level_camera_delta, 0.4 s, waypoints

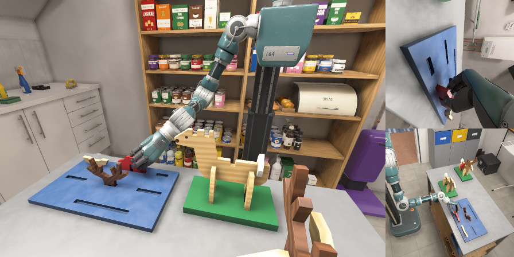R -195 375 523, -74 65 18, -19 5 -98, 8, tips 15 34 124, 21 57 125, 4 55 126, -12 53 122, -28 54 110. Base. Camera 425, 0 41 91, 100 0 0

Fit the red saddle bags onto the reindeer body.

R504471498500498500492t502517494i499490497m501494497r500497499l500498500
